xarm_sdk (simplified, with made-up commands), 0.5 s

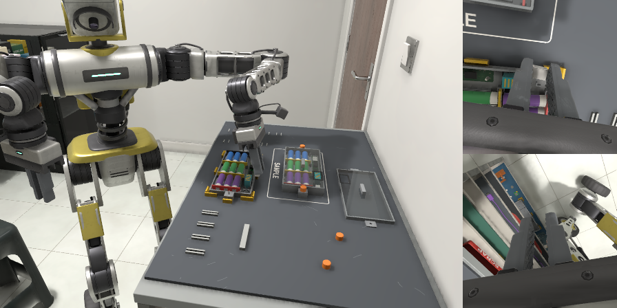R 400 -179 120, 0 0 -100, -77 -64 0, 15. L 420 315 82, 23 15 -96, 76 -64 8, 17. Base. Camera 1091 -77 516, -81 38 -45, 42 91 1
right.set_servo_cartesian([399.6, -179.2, 120.0, 180.0, 0.2, -50.3])
right.set_gripper_position(114)
left.set_servo_cartesian([419.9, 315.1, 82.2, 175.4, -15.2, 51.3])
left.set_gripper_position(132)
base.move(0.0, 0.0, 0.0)

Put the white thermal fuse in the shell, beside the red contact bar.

right.set_servo_cartesian([399.7, -179.3, 119.8, 180.0, 0.2, -50.3])
left.set_servo_cartesian([420.4, 281.0, 62.6, 174.8, -15.2, 56.7])
left.set_gripper_position(94)
